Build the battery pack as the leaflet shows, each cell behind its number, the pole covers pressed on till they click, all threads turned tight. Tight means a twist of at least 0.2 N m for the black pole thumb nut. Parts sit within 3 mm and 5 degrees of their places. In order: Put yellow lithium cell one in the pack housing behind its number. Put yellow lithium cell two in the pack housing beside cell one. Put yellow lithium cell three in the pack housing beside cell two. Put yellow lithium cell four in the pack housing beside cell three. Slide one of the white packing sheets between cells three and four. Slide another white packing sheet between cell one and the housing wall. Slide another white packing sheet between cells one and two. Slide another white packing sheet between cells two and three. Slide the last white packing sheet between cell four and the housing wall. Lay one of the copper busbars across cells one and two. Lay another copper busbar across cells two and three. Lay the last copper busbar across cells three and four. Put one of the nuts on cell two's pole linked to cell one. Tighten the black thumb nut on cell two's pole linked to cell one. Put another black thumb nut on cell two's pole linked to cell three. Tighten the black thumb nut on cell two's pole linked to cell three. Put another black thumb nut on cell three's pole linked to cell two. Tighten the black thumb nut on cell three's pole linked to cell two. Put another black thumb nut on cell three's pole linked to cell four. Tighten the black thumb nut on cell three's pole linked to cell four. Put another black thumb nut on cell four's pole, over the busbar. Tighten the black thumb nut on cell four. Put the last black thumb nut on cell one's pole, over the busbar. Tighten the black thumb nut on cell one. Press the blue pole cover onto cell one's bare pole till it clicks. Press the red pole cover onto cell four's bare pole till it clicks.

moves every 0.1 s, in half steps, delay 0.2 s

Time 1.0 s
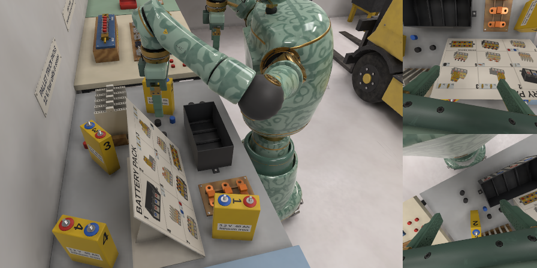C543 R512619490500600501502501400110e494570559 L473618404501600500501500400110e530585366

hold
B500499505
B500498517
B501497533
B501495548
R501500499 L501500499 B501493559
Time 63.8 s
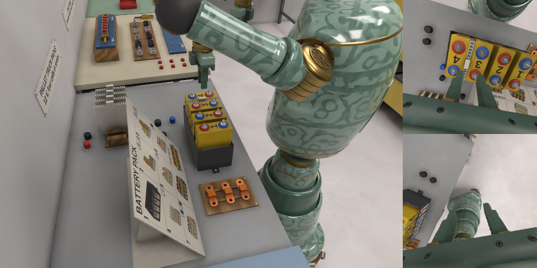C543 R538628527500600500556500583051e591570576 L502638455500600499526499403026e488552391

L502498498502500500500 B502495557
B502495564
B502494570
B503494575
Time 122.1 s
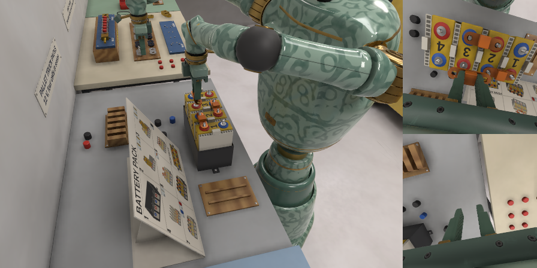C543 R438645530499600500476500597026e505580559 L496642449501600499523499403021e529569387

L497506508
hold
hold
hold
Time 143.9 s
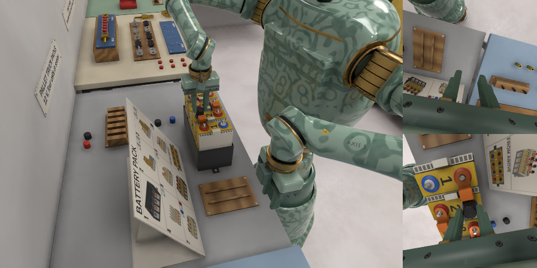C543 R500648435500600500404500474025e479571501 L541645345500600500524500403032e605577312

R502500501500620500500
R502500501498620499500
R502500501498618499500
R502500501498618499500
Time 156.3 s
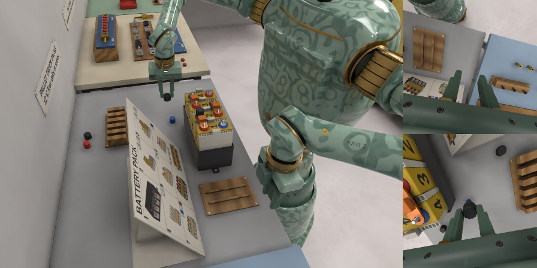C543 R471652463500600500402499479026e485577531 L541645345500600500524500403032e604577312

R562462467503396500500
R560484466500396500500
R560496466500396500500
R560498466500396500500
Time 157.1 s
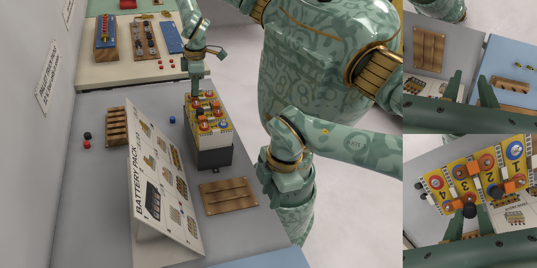C543 R497640449500600500521500402026e484563518 L541645345500600500524500403032e604577312

R559498467500398500500
R559498467500400500500
R548502474500418500500
R534504483500442500500
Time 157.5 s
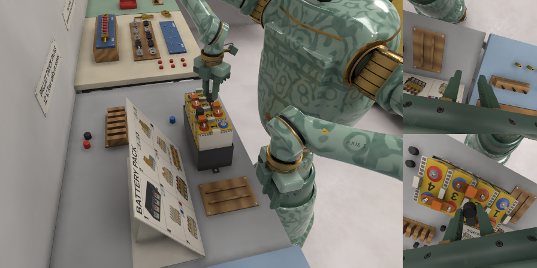C543 R510640442500600500584500446026e483559506 L541645345500600500524500403032e604577312

R516504492500470500500
hold
R502500501
hold
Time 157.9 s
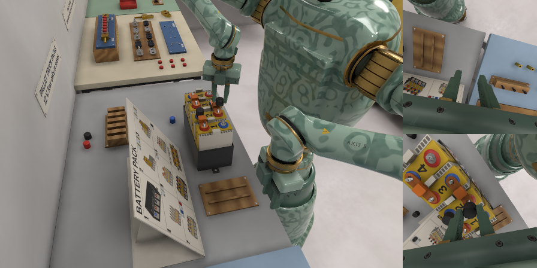C543 R516641439500600500598500480026e483558497 L541645345500600500524500403032e604577312

R500502500
R497516500
R497532500
R497536500
R498528499500506500500
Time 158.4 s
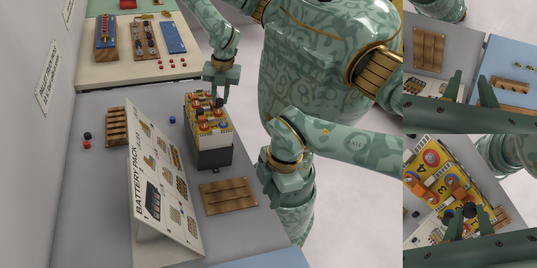C543 R516643439500600500598500479026e483559497 L542645345500600500524500403032e604577312

R500516500500548500500
R502504501500592500500
R502504501498612499500
R502504501498616499500
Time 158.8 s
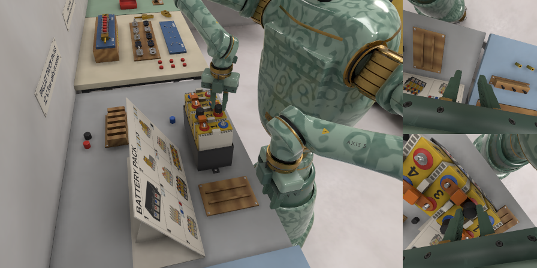C543 R516648439500600500594500465026e481563495 L541645345500600500524500403032e604577312

R502504501500616500500
R502504501498616499500
R502504501498618499500
R502504501498616499500
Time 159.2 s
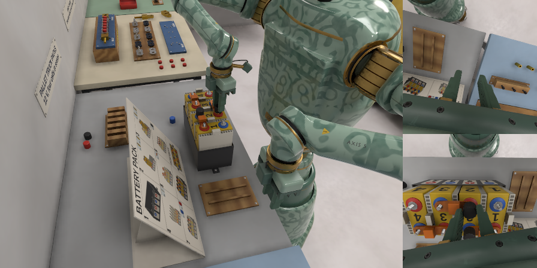C543 R516648439500600501536501407026e480568496 L542645345500600500524500403032e604577312

R502504501498616499500
R502504501498618499500
R502504504497618500500
R502504504497616500500
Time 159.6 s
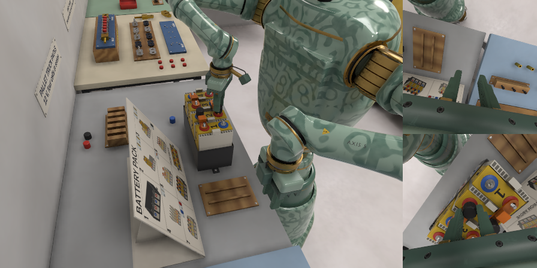C543 R516648439500600501452501412026e479574498 L542645345500600500524500403032e604577312

R503504502498616499500
R503504502500616500500
R503504502500616500500
R503504502498618499500
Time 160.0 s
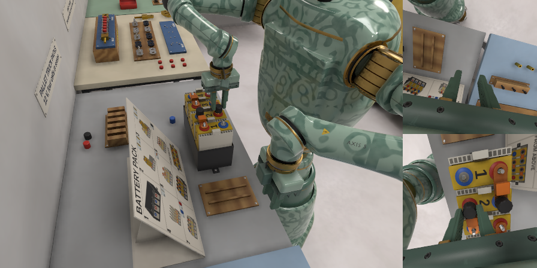C543 R516648439500600500402500480026e478581500 L541645345500600500524500403032e605577312

R503504502498618499500
R503504502500616497500
R503504502500616497500
R503504502500618497500
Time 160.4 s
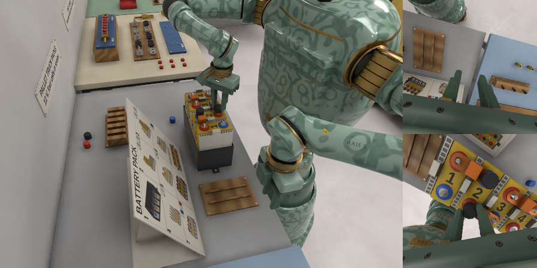C543 R516648439499600499416500554026e478588500 L541645345500600500524500403032e604577312

R503504502500618497500
R503504502498616499500
R503504502498616499500
R503504502498616499500
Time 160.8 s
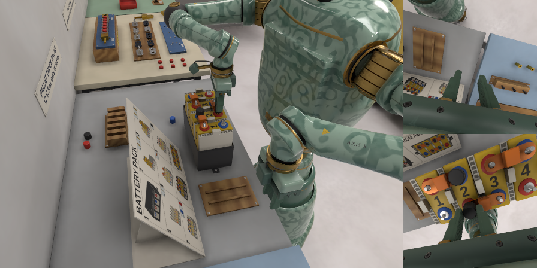C543 R516648438499600500497500600026e478596500 L541645345500600500524500403032e604577312

R503504502498616499500
R503504502498610499500
R503504502500570500500
hold
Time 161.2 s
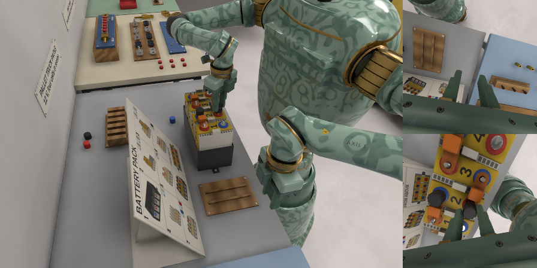C543 R516648438499600500574500567026e480604500 L541645345500600500524500403032e604577312

hold
R502504504
R502504504500492500510
R502504504500452500507
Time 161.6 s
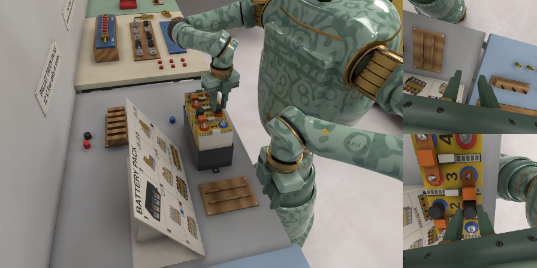C543 R516648438499600500591500541026e480607500 L541645345500600500524500403032e604577312

R502500501500406500500
R501496498500384500500
R500496497502382501500
R500498500502382501500e494464498
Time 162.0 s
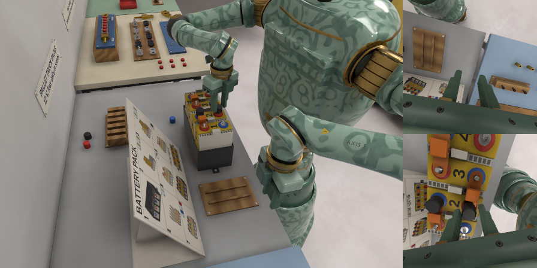C543 R516649439500600500578500563033e480604501 L541645345500600500524500403032e604577312

R500498500500382500500
R502498501500382500500
R500498500500382500500
R500498500500382500500
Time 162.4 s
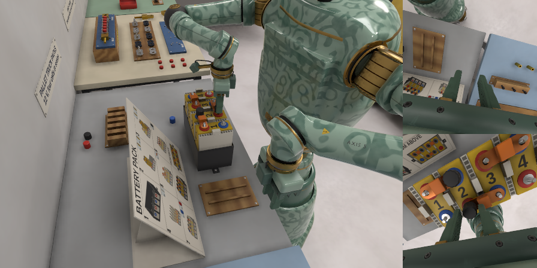C543 R516649438500600500489500599033e478596500 L541645345500600500524500403032e604577312

R500498500500382500500
R502498501500380500500
R500500500502380501500
R500500500502382501500
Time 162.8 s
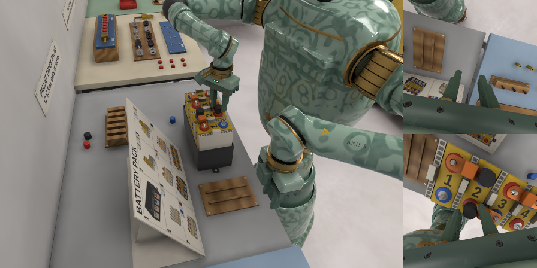C543 R516648438500600500415500553033e478587500 L541645345500600500524500403032e604577312

R501498498500382500500
R503498500500382500500
R502498501500382500500
R500498500500382500500
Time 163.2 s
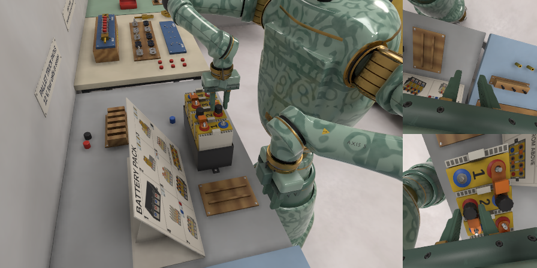C543 R516648438500600500406500466033e478579499 L541645345500600500524500403032e604577312

R500500500502382501500
R500500500502382501500
R500498500500382500500
R500498500500380500500
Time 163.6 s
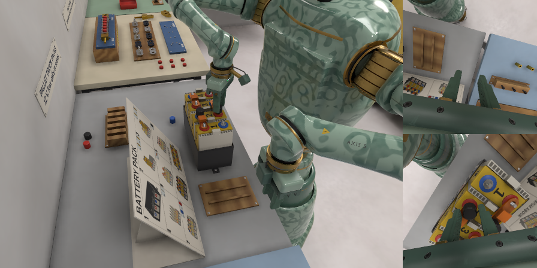C543 R516648438500600500467500406033e479573497 L541645345500600500524500403032e604577312

R500500503502390501500
R502498501502432501500
R502498501500476500500
R500500500500496500500
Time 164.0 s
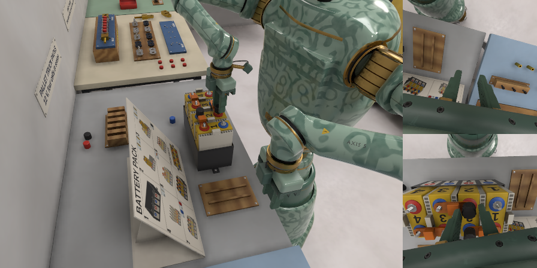C543 R516648438500600500551500414033e480567496 L541645345500600500524500403032e604577312

R500500500
R500500500500508500467
R500498500500550500500
R501500498498594499500
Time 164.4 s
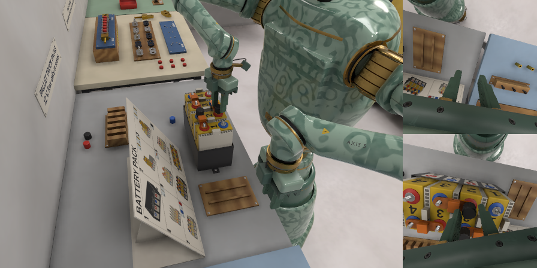C543 R516648438500600500561500420033e481566496 L541645345500600500524500403032e604577312

R503498500498616499500
R503498500500620500500
R503498500498620499500
R503498500498620499500
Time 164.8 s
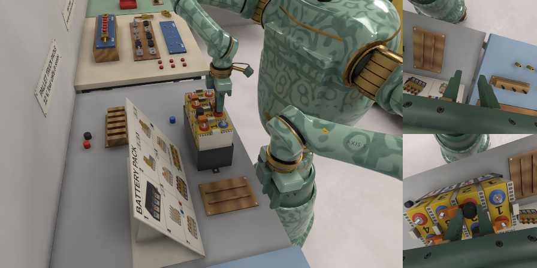C543 R516648439500600500506500400026e480570497 L541645345500600500524500403032e604577312

R503498500498620499500
R503498500498620499500
R503498500498620499500
R503498500497620500500
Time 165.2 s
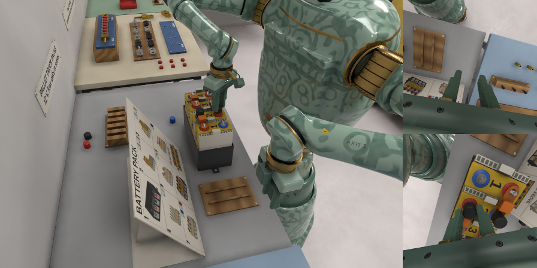C543 R516648439500600501426500433026e478576498 L541645345500600500524500403032e605577312

R503498500497620500500
R503498500498618499500
R503498500498618499500
R503498500500620500500
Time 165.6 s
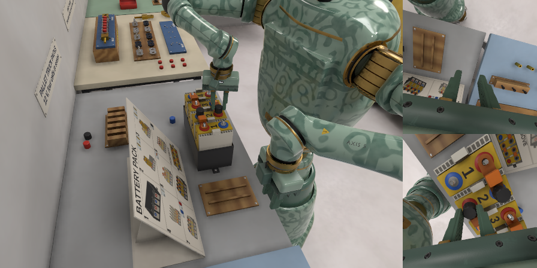C543 R516648439500600500401500517026e478583500 L541645345500600500524500403032e605577312

R503498500498620499500
R503498500498618499500
R503498500498618499500e503546502
R503498500498620499500
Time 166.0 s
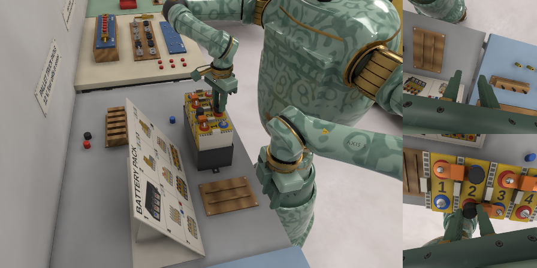C543 R516648438500600500452500587026e478591500 L541645345500600500524500403032e605577312

R502498501498620499500
R502498501497618500500
R502498501497618500500
R503500500498618499500
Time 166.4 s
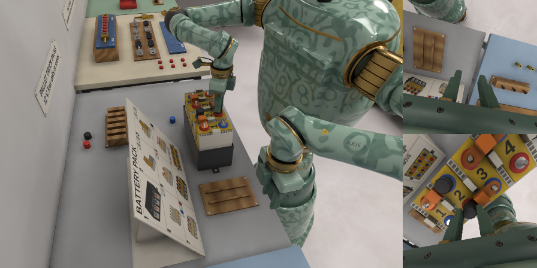C543 R516648438500600501528500596026e479600500 L541645345500600500524500403032e605577312

R503500500498618499500
R502500501500610500500
R502498501500570500500
hold
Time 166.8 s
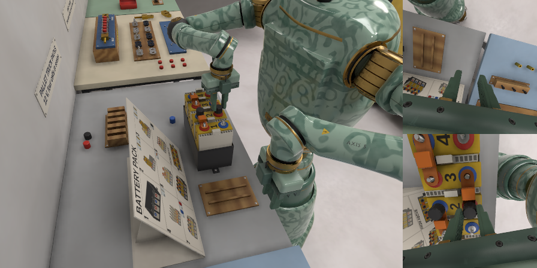C543 R516648438500600500596500528026e481609500 L541645345500600500524500403032e605577312

hold
hold
R502498501500450500510
R502498501500400500507
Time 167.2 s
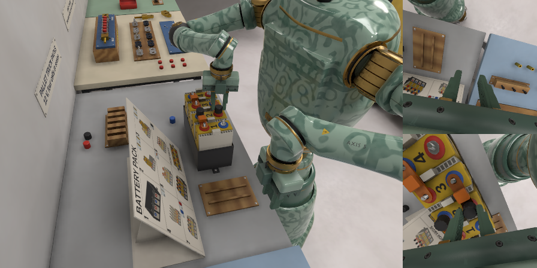C543 R516648438500600500600500497026e482612499 L541645345500600500524500403032e605577312

R500500500500382500500
R500500500500382500500
R500498500500382500500
R502498501500382500500
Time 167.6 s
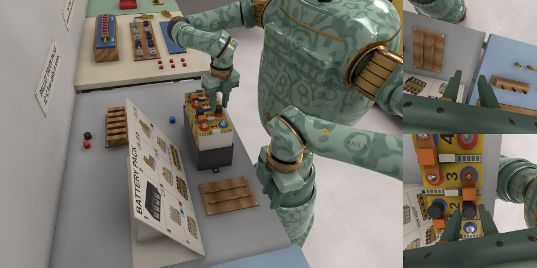C543 R516648438500600500584500554033e480606500 L541645345500600500524500403032e604577312

R502498501500382500500
R500498500500382500500
R500498500500382500500
R500500500500382500500
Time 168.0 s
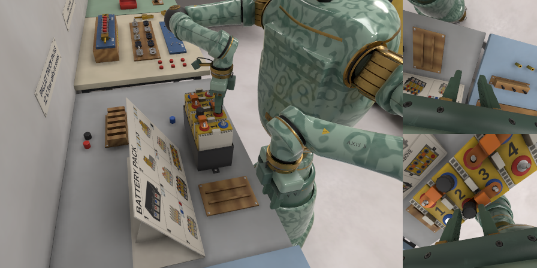C543 R516648438500600500511500599033e478597500 L541645345500600500524500403032e604577312

R501500498500382500500
R500498500500380500500
R500498500499380502500
R502498501500382500500
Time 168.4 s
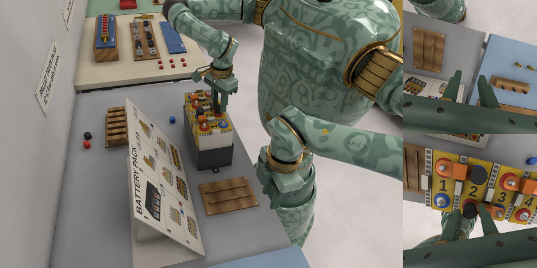C543 R516649438500600500438500578033e478588500 L541645345500600500524500403032e604577312

R502498501500382500500
R500498500500382500500
R500498500502382501500
R501498498502382501500
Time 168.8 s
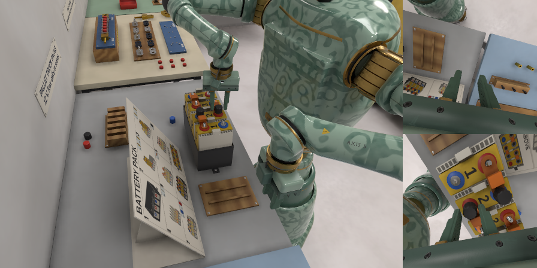C543 R516648438500600500401500488033e478580499 L541645345500600500524500403032e604577312

R501498498500382500500
R502500501500382500500
R500500503500380500500
R500498500500388500500
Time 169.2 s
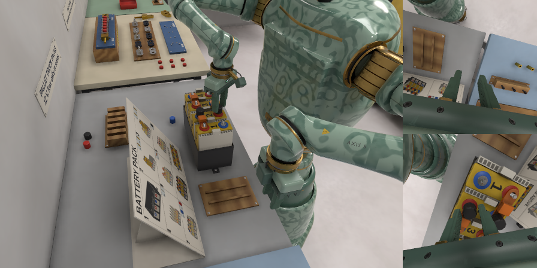C543 R516648438500600500438500422033e479573497 L541645345500600500524500403032e604577312

R500498500500432500500
R500500500500476500500
hold
hold
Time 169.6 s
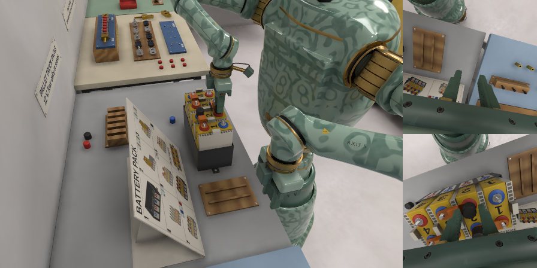C543 R516648438500600500516500401033e480568497 L541645345500600500524500403032e604577312

R502498501500552500467
R502498501500600500500
R501500498500618500500
R501500498498620499500
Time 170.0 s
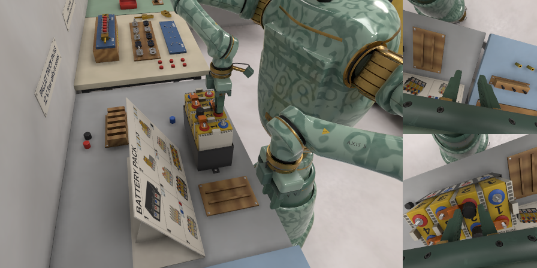C543 R516648439500600500505500400026e480569497 L541645345500600500524500403032e604577312

R501500498498620499500
R501500498498618499500
R501500498498618499500
R501500498498620499500
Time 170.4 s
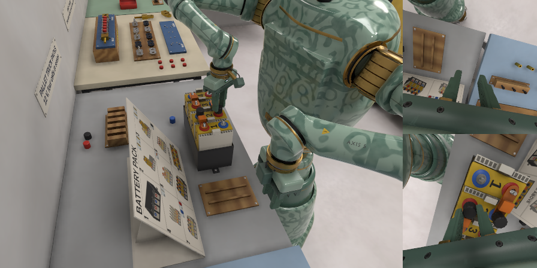C543 R516648439500600500425500433025e478575498 L541645345500600500524500403032e605577312

R501500498497620500500
R501500498497618500500e499542504
R501500498498618499500
R503500500498618499500
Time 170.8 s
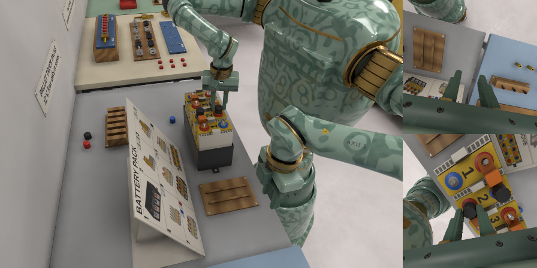C543 R516648439500600500401500517025e478583499 L541645345500600500524500403032e605577312

R503500500498620499500
R503500500498618499500
R503500500498618499500
R502500501498618499500
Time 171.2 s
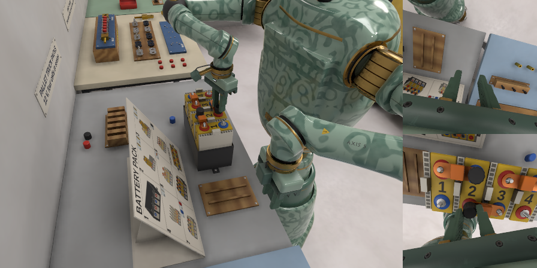C543 R516648438500600500452500588025e478591500 L541645345500600500524500403032e605577312

R502500501497618500500
R503500500497620500500
R503500500498620499500
R503500500498618499500
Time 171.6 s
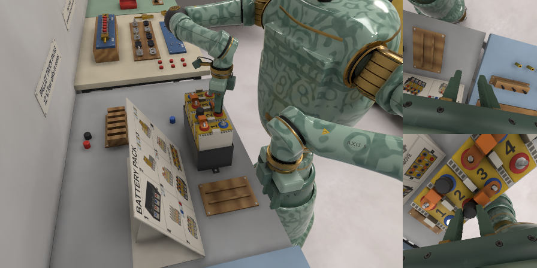C543 R516648438500600500538500593025e479599500 L541645345500600500524500403032e605577312

R502500501499618502500
R502500501499610502500
R502500501500568500500
R502500501500524500500
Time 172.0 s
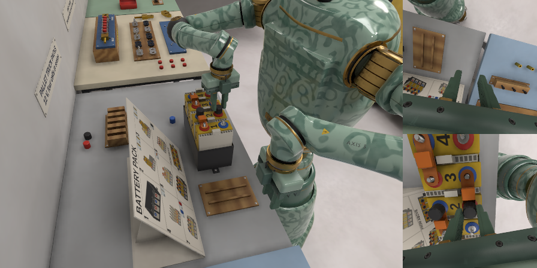C543 R516648438500600500596500528025e480608500 L541645345500600500524500403032e605577312

hold
hold
R502500501500450500510
R502500501500400500508e492474504
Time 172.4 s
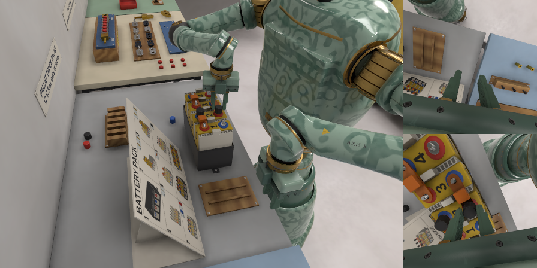C543 R516648438500600500600500497025e481611499 L541645345500600500524500403032e605577312

R502498501500382500500
R501498498500380500500
R501498498500382500500
R500498500500382500500
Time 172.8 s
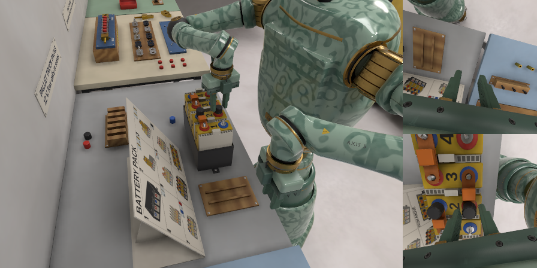C543 R516648438500600500585500553033e480606500 L541645345500600500524500403032e604577312

R500498500500382500500
R500500500500382500500
R500500500500382500500
R502498501500382500500
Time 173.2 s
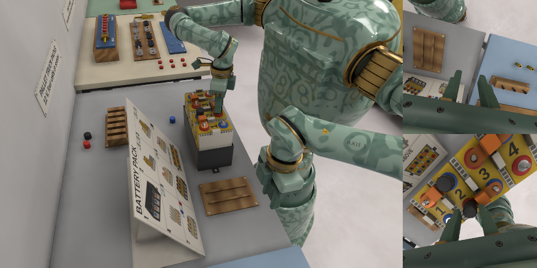C543 R516648438500600500511500599033e478597500 L541645345500600500524500403032e604577312

R502498501500382500500
R500498500500380500500
R500498500500380500500
R500498500499382502500
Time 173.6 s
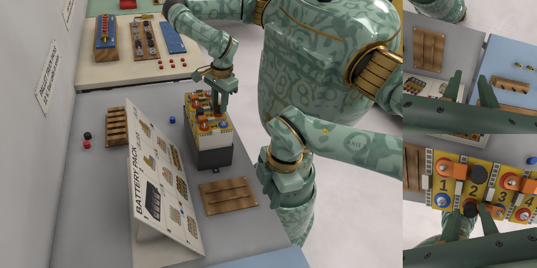C543 R516648438500600500429500571033e478588500 L541645345500600500524500403032e604577312

R502498501499382502500
R502498501502382501500
R500500500502382501500
R500500500500382500500
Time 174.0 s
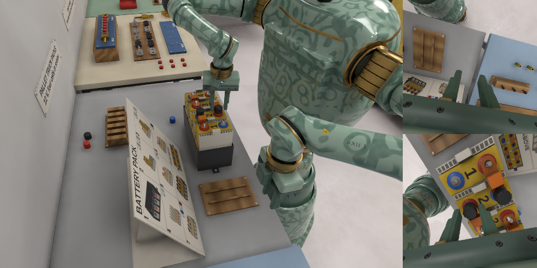C543 R516648438500600500400500500033e478581499 L541645345500600500524500403032e604577312

R500498500500382500500
R500498500500382500500
R500498500502382501500
R501498498502388501500
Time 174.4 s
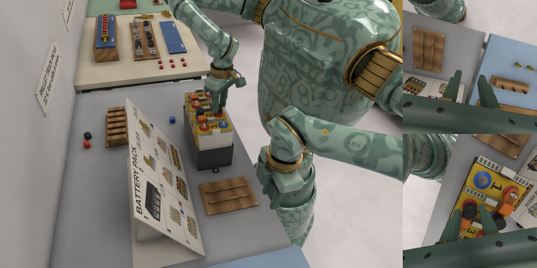C543 R516648438500600500447500415033e479574498 L541645345500600500524500403032e604577312

R501498498500430500500
R502500501500476500500
hold
hold
